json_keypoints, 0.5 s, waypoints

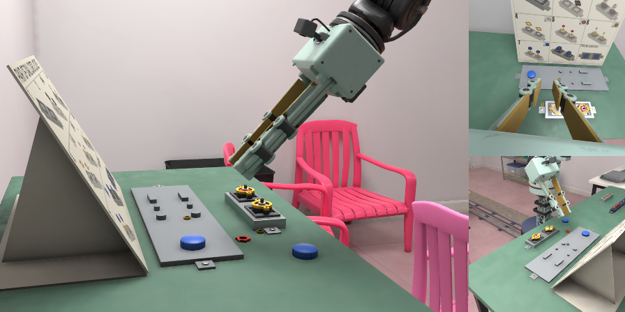R 692 702 120, 6 66 -75, 99 -11 -1, 33. Camera -75 957 293, 94 -28 -21, -29 -96 2
{"arm": {"points": [684.6, 623.6, 209.7, 665.7, 705.3, 119.9, 718.3, 699.6, 119.3]}}

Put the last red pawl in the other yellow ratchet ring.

{"arm": {"points": [679.8, 623.4, 164.5, 637.3, 707.0, 85.2, 689.3, 716.8, 85.3]}}
